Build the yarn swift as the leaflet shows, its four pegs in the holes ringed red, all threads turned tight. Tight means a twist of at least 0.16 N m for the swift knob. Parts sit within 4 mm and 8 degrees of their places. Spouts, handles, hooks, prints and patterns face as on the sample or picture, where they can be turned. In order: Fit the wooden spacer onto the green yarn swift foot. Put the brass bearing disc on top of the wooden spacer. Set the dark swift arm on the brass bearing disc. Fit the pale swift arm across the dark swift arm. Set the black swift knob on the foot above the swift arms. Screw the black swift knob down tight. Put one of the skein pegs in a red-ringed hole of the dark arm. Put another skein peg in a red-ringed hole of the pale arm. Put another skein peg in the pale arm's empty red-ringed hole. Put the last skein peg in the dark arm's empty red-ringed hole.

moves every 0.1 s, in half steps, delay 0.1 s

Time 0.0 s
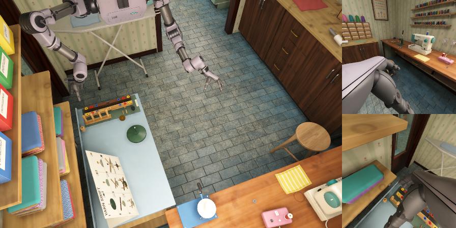C558 R343801473492589455441532574096t515488623i526605624m505606625r484606622l460602603e335677484 L565825500503581441400505501096t515512623i526395624m505394625r484394622l460398603e498786600

hold
Rm500498500
Rm500481499r501490501l500498501
Rm500456485r504458494l505476507
Rm500445462r505437467l511447495
Ri500499500m500459456r504449447l512440467
Rm500482469r501478457l507462454
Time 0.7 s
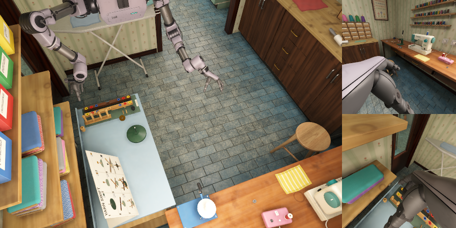C558 R343801473492589455441532574076t515488623i526605624m505553599r489550603l469561606e335677484 L565825500503581441400505501096t515512623i526395624m505394625r484394622l460398603e498786600

Rr500496479l502489466
Ri500501500m500499494r500499493l499501485
Ri500499501m500500495r500500495l500501494
Rt500503501i499492501l500500496 L508492498499500498500
Rt500507501i499488501 L518482495500500496500
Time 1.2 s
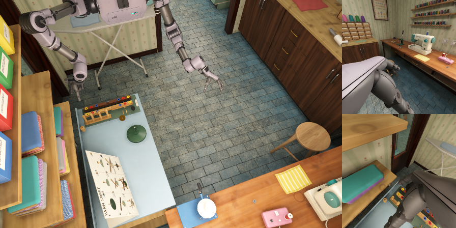C558 R343801473492589455441532574071t515488623i526604625m505544575r489540567l473538561e335677484 L565825500503581441400505501096t515512623i526395624m505394625r484394622l460398603e498786600

Rt500510501i499488500 L534464491498500492500
Rt500511501i499490500 L552444486495500487500
Rt500510500i499490500 L563430483496500484500
Rt500511500i499489500 L564424484495500482500
Rt500511500i499489500 L565418486495500482500
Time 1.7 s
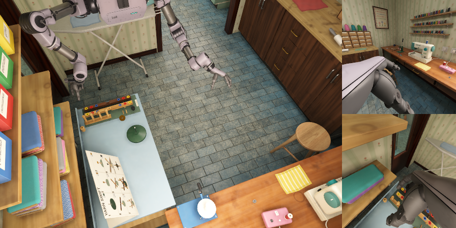C558 R343801473492589455441532574047t515503625i524585626m505544574r489540566l473537560e335677484 L578811496512578439401516501096t515512623i526395624m505394625r484394622l460398603e505783598

Rt500511500i500495500 L561418488495498482500
Rt500510500i500495500 L560416489495498482500
Rt500503500i500495500r500500499 L554422492496498484500
Rt501511499i499484497m500500497r500500497l500500498 L543436496497498486500
Rt500498500i500499500m500500501r500500499l500501500 L529454499497498490500
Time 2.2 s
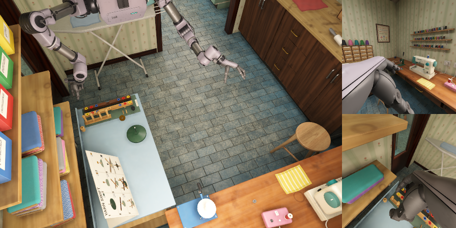C558 R343801473492589455441532574028t515516625i523574626m505544574r489540566l473537560e335677484 L594789494524573436405531499096t515512623i526395624m505394625r484394622l460398603e518777595

Rt499501500i500504501m500500501r500500501 L517472498
Rt499498500i501508501l500500501 L506490499499500498500
hold
hold
hold
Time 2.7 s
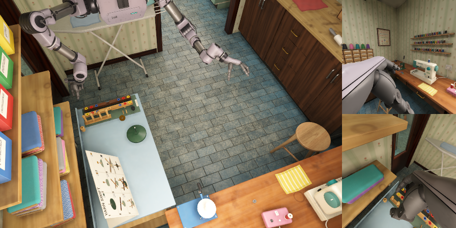C558 R343801473492589455441532574026t515518624i523575625m505544574r489540566l473538560e335677484 L597784493527571435406535498096t515512623i526395624m505394625r484394622l460398603e521774594

B502502499
B507506497
B513512495
B520519492
B526525489
B532529487
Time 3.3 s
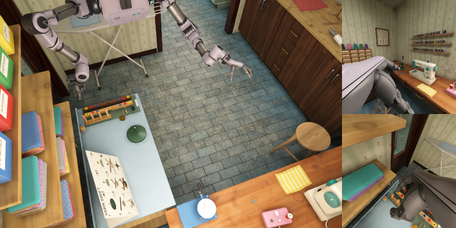C558 R348801471491589455442532575026t515518624i523575625m505544574r489540566l473538560e340677482 L602784487526571435406534500096t515512623i526395624m505394625r484394622l460398603e528774589

B537534485
B542539483
B545541482
B548543480
B551546479
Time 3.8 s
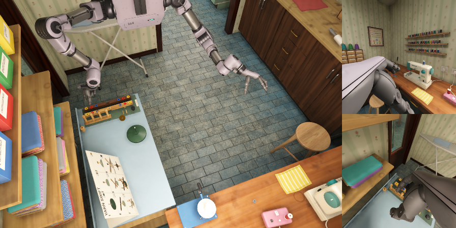C558 R366801462488589456447532578026t515518624i523575625m505544574r489540566l473538560e358677473 L621784463523571433406535505096t515512623i526395624m505394625r484394622l460398603e552774569

B551547479
B551547479
B550545479
B548543481
B546542481
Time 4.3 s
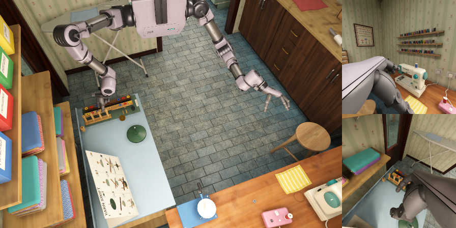C558 R389801448485589457453532582026t515518624i523575625m505544574r489540566l473538560e382677459 L643784428517571432407535513096t515512623i526395624m505394625r484394622l460398603e583774540

B541538483
B539536484
B533531486
B527525489
B522520491
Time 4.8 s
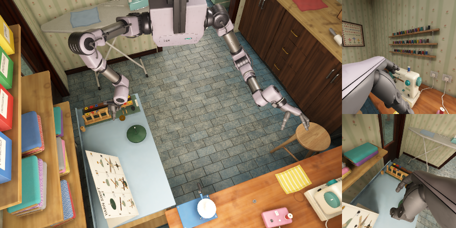C558 R406801435482589458459532585026t515518624i523575625m505544574r489540566l473538560e400677447 L659784399513571431408535519096t515512623i526395624m505394625r484394622l460398603e606774514

B515514494
B509508496
hold
hold
hold
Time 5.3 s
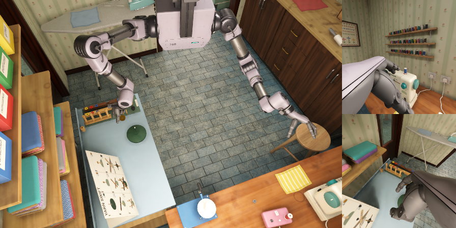C558 R412801430481589458461532586026t515518624i523575625m505544574r489540566l473538560e406677442 L663784389511571431408535521096t515512623i526395624m505394625r484394622l460398603e613774505

hold
hold
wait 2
R497500497497504500500
R493498495494508502500
R489496494491512502500
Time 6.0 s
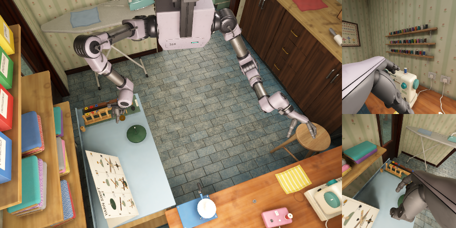C558 R411801430481589458462533586026t515518624i523575625m505544574r489540566l473538560e406677443 L663784390511571431408535521096t515512623i526395624m505394625r484394622l460398603e613774506

R486496491489518502500
R482494489484522503500
R479492489481526503500
R475492487479532503500
R471492485476536506500
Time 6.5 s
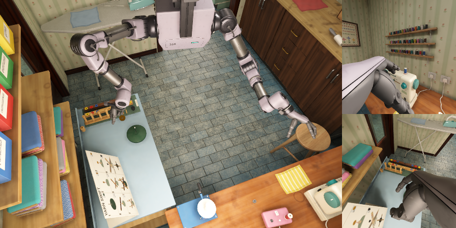C558 R407800427470582452476543587026t515518624i523575625m505544574r489540566l473538560e400677447 L663784390511571431408535521096t515512623i526395624m505394625r484394622l460398603e613774506

R468490485473540505500
R465490488469544504500
R461490489466550504500
R461490492466554504500
R459490493463558503500
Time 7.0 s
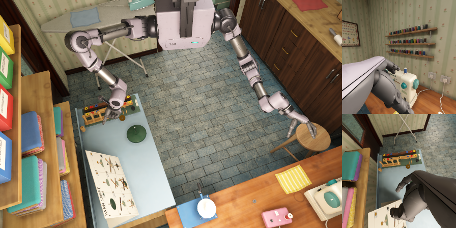C558 R397796424447567448508565576026t515518624i523575625m505544574r489540566l473538560e391681456 L663784390511571431408534521096t515512623i526395624m505394625r484394622l460398603e613774506

R458490497459562502500
R455492500456568501500
R456494504456568501500
R456498507453570498500
R457502511452574497500
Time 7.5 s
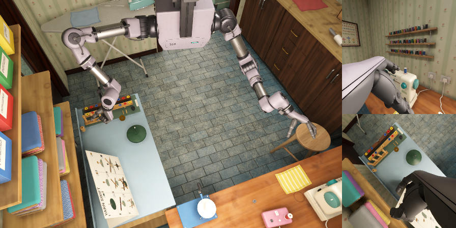C558 R384793424419549468540587529026t515518624i523575625m505544574r489540566l473538560e380688470 L663784390511571431408535521096t515512623i526395624m505394625r484394622l460398603e613774506

R459504514449578497500
R462506515449578497500
R465512518447582494500
R469516519447582494500
R473518521445582492500
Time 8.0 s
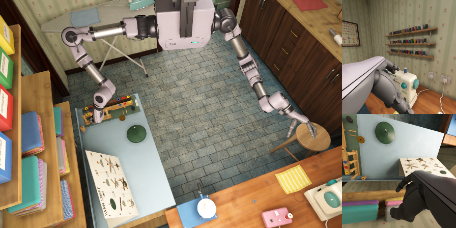C558 R372795429412547511538581456026t515518624i523575625m505544574r489540566l473538560e372701487 L663784390511571431408534521096t515512623i526395624m505394625r484394622l460398603e613774506

R476522521442584492500
R480526520445582492500
R483526517445580492500
R485528519442580492500
R487532519442580492500
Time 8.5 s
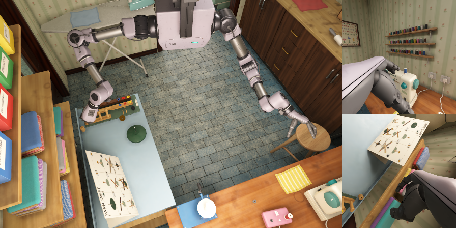C558 R367802436440568541487543411026t515518624i523575625m505544574r489540566l473538560e371718504 L663784390511571431408535521096t515512623i526395624m505394625r484394622l460398603e613774506

R490532516442580492500
R493528514447576494500
R496530517447576494500
R497530518448572495500
R496528517448570498500
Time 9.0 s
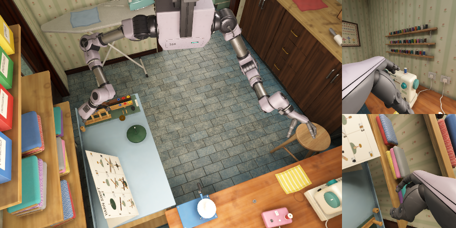C558 R366811440475592531426502433026t515518624i523575625m505544574r489540566l473538560e377738518 L663784390511571431408535521096t515512623i526395624m505394625r484394622l460398603e613774506

R499526517452566500500
R502526517455564500500
R502524520456562501500
R503522521459558504500
R503522521463556506500
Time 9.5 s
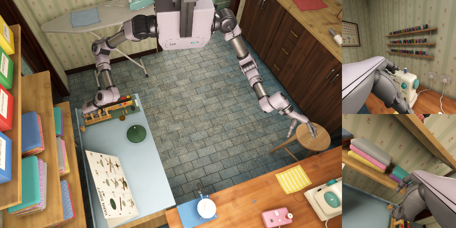C558 R366818444485599498401485494026t515518624i523575625m505544574r489540566l473538560e388754526 L663784390511571431408535521096t515512623i526395624m505394625r484394622l460398603e613774506

R507520520466552506500
R509516519468546507500
R509514519471542507500
R509514519477536507500
R510512518480532507500
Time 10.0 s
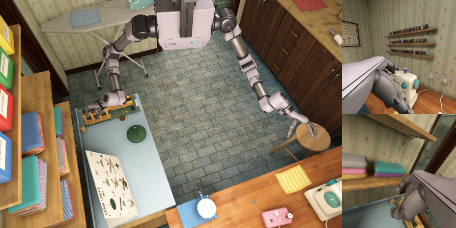C558 R368823448473593476411486544026t515518624i523575625m505544574r489540566l473538560e401766529 L663784390511571431408535521096t515512623i526395624m505394625r484394622l460398603e613774506

R510508515483528507500
R509508513486524505500
R509508511490518504500
R507504508493512504500
R504502505494508502500
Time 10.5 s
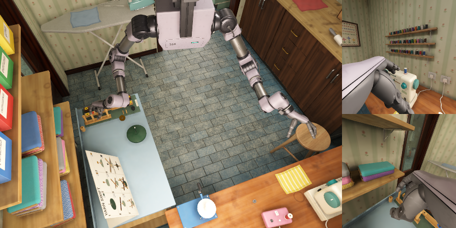C558 R370826452462587470426490566026t515518624i523575625m505544574r489540566l473538560e409772529 L663784390511571431408535521096t515512623i526395624m505394625r484394622l460398603e613774506

hold
R500500500
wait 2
R500504500 L500502500
R500512500e502512499 L500512500e500512500
R500522500e500526500 L500524500e500526500
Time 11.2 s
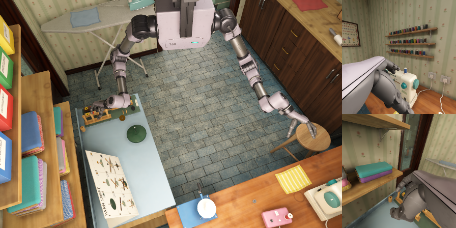C558 R370826453459586469428491569026t515518624i523575625m505544574r489540566l473538560e410773529 L663784390511571431408535521096t515512623i526395624m505394625r484394622l460398603e613774506

R500534500e499536498 L500536500e500538500
R500544500e502542499 L500544500e500542500
R500554500e507548499 L500552500e497544500
R500550500e507546499 L500550500e497544500
R500542500e502542499 L500544500e498542501
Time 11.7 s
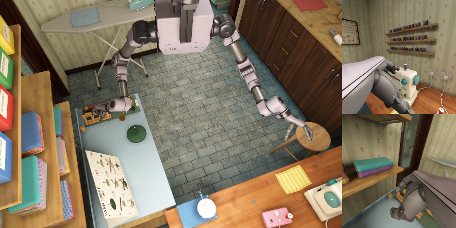C558 R370837453459586469428491569026t515518624i523575625m505544574r489540566l473538560e411783529 L663795390511571431408535521096t515512623i526395624m505394625r484394622l460398603e613784506

R500540500e500540500 L500540500e500540500
R500538500e498538501 L500538500e500540500
R500538500e500538500 L500538500e500540500
R500540500e500540500 L500538500e500540500
R500540500e500540500 L500540500e500540500
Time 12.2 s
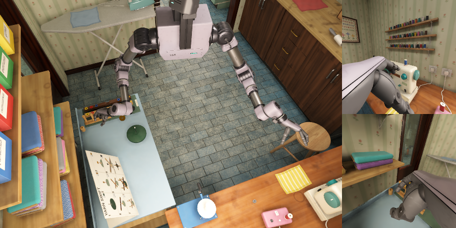C558 R370848453459586469428491569026t515518624i523575625m505544574r489540566l473538560e411795529 L663807390511571431408535521096t515512623i526395624m505394625r484394622l460398603e612796506

R500538500e500540500 L500540500e500540500
R500536500e497538500 L500538500e500540500
R500540500e500540500 L500540500e500540500
R500540500e500540500 L500538500e500540500
R500540500e500540500 L500538500e500540500
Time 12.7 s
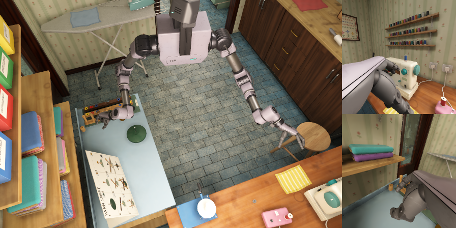C558 R370859453459586469428491569026t515518624i523575625m505544574r489540566l473538560e411806529 L663818390511571431408535521096t515512623i526395624m505394625r484394622l460398603e612807506

R500536500e497540500 L500536500e501540502
R500528500e491536502 L500528500e504538499
R500514500e493520501 L500514500e503524500
hold
L500500500
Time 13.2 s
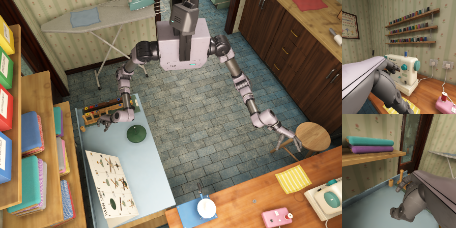C558 R370867453459586469428491569026t515518624i523575625m505544574r489540566l473538560e410815529 L663826390511571431408534521096t515512623i526395624m505394625r484394622l460398603e613816506

hold
hold
hold
R483504496500504500500
R464510492503510500500
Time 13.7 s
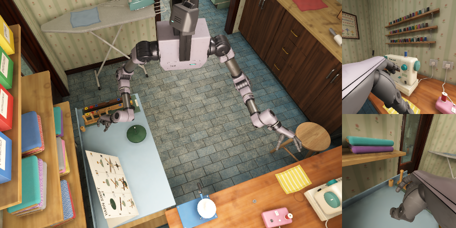C558 R370868453459586470429491569026t515518624i523575625m505544574r489540566l473538560e410815529 L663826390511571431408535521096t515512623i526395624m505394625r484394622l460398603e613816506

R437514486506516500500
R415518485507520499500
R401522491509522498500
R399524504510524499500
R403526526510526499500
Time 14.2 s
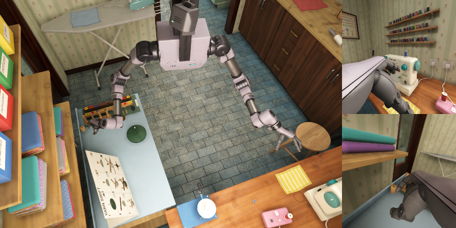C558 R349873450456588482441487580026t515518624i523575625m505544574r489540566l473538560e403813516 L663826390511571431408535521096t515512623i526395624m505394625r484394622l460398603e613816506

R409526545509526498500
R420526557507524499500
R432530559507520499500
R461534540504512499500
R482534519503506500500
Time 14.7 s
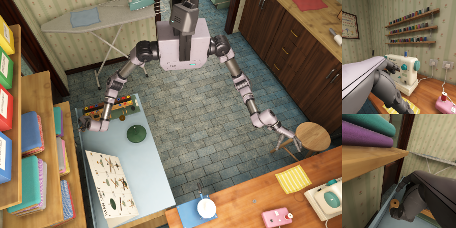C558 R327880464455589498460481590026t515518624i523575625m505544574r489540566l473538560e399810505 L663826390511571431408535521096t515512623i526395624m505394625r484394622l460398603e613816506

R497524505
hold
hold
hold
hold
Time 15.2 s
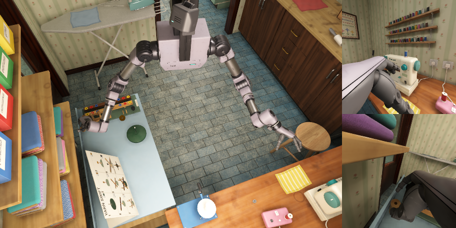C558 R326884465455589500461481590026t515518624i523575625m505544574r489540566l473538560e402811501 L663826390511571431408535521096t515512623i526395624m505394625r484394622l460398603e613816506

R500516503
R498530507499498498500
R501534507
R501530507
R500518503
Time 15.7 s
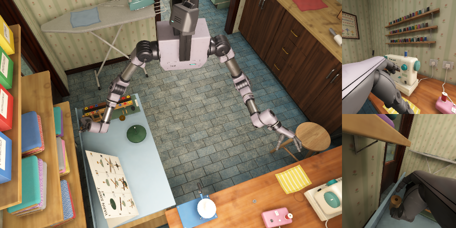C558 R326890466456590499460481590026t515518624i523575625m505544574r489540566l473538560e404813499 L663826390511571431408535521096t515512623i526395624m505394625r484394622l460398603e613816506

R498506501
hold
hold
Rt500502500i500499500
Rt500505500i499496500
R500500500t500505500
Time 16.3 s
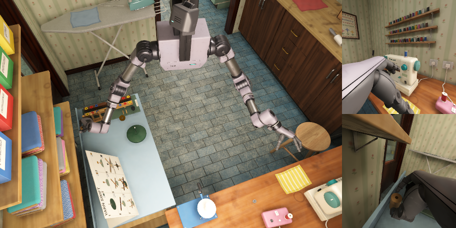C558 R326891466456590499460482590025t515519624i523574625m505544574r489540566l473538560e405814497 L663826390511571431408535521096t515512623i526395624m505394625r484394622l460398603e613816506

Rt500504500i500496500
Rt500504500i500496500
Rt500504500i500496500
Rt500504500i500496500
Rt500504500i500496500
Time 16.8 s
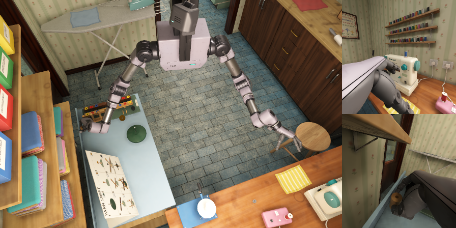C558 R326891466456590499460482590016t515525624i522568625m505544574r489540566l473538560e405814497 L663826390511571431408535521096t515512623i526395624m505394625r484394622l460398603e613816506

Rt501504499i500496499
Rt501513496i499487496m500500497r500500497l500500498
Rt502522493i498478492
Rt503524492i498477491m500500497r500500497l500500497
R500498500t504524492i498477491m500500497r500500497
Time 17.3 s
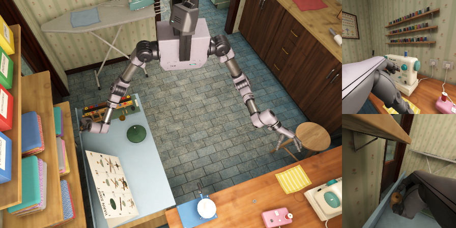C558 R326891466456590499460482590011t513528624i522565625m505544572r489540564l473538558e405814497 L663826390511571431408535521096t515512623i526395624m505394625r484394622l460398603e613816506

R498484501t505524492m500500497r500500497l500500498
R500464500t506524492m500500497r500500497l500500498
R503438500500498500500t507524492m500500497r500500497l500500498
R513422497500492500500
R538436488500480500500m500500497r500501497l500501498
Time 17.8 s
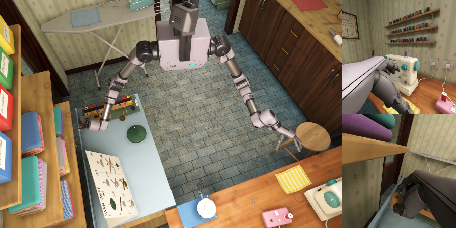C558 R327881466455589498459482589011t512529624i522565625m505544567r489540559l473538555e400811504 L663826390511571431408535521096t515512623i526395624m505394625r484394622l460398603e613816506

R562462480500468500500
R574478478502464499500t507524492i498477491m500500497l500501498
R574482478502464499500m500501498r500501499l500501498
R570482476500464500500
R571484478500462500500
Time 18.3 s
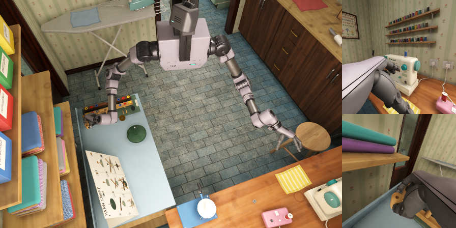C558 R344872460458589485435481573011t513528624i522565625m505544563r488542556l473539552e395805522 L663826390511571431408535521096t515512623i526395624m505394625r484394622l460398603e613816506

R571484478500462500500
R571484478499464498500
R568484477499464498500
R568484480500464500500
R569482485500462500500
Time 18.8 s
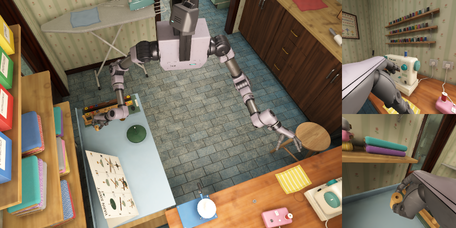C558 R363867454465589472413481546011t513528624i522565625m505545563r488542556l472539551e400806532 L663826390511571431408535521096t515512623i526395624m505394625r484394622l460398603e613816506

R570482489500462500500
R570484494499464498500
R572484497497464500500t508525492m500500499r500501500l500501499
R571484502498464501500
R570484507500464500500
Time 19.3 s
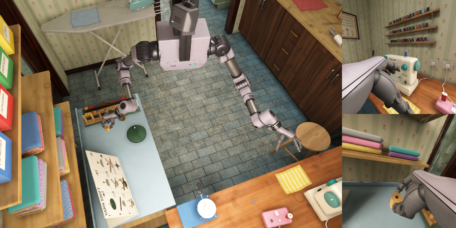C558 R383862451477589461403481514012t514528624i522565625m505545563r488542556l472540551e408807544 L663826390511571431408535521096t515512623i526395624m505394625r484394622l460398603e613816506

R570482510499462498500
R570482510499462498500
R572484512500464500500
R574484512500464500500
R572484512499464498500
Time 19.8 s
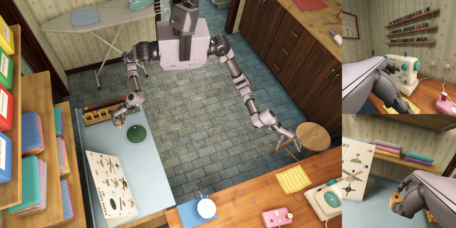C558 R404857454491589456404480480012t515528624i522565625m505545562r488543556l472540550e419805558 L663826390511571431408535521096t515512623i526395624m505394625r484394622l460398603e613816506

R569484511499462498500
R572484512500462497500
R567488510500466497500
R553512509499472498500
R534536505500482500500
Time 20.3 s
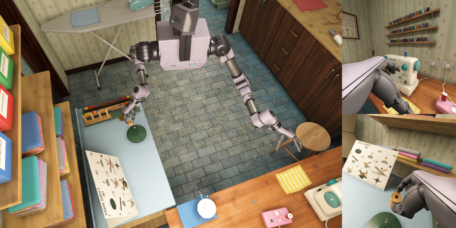C558 R423853457506589455416481450012t515528624i522565625m505545562r488543556l472540550e432801569 L663826390511571431408535521096t515512623i526395624m505394625r484394622l460398603e613816506

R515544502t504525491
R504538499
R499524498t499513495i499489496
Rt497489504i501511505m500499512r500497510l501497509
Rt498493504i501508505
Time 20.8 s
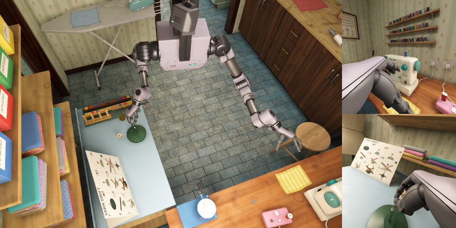C558 R426862457508589456418481446000t516542621i521551621m505545563r488543556l472540551e437802570 L663826390511571431408535521096t515512623i526395624m505394625r484394622l460398603e613816506

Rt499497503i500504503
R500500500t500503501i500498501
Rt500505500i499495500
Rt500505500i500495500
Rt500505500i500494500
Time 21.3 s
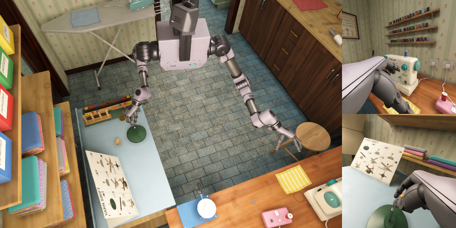C558 R426862457508589456418481446000t515539624i521555626m505544574r489540566l473537559e437802570 L663826390511571431408535521096t515512623i526395624m505394625r484394622l460398603e613816506

Rt500505498i499494498
Rt502515494i499484493m500500497r500500498l500501498
Ri499489495
Rt501501500i500503501m500499508
Rt499477504i502522505m500509532
Rt500453502i504544502m500536549r500500501l500500501
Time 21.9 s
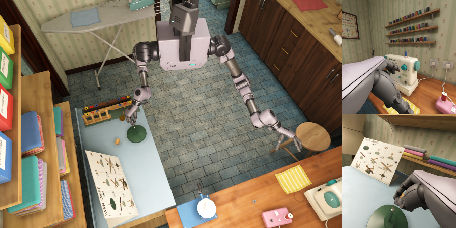C558 R426862457508589456418481446000t514544623i521552626m505543574r489540564l473538557e437802570 L663826390511571431408535521096t515512623i526395624m505394625r484394622l460398603e613816506

Rt501456501i504546498m500559541r500500502l500499502
Rt502468497i503529496m500552520
Rt501482496i501514496
Ri501506498m500511499
hold
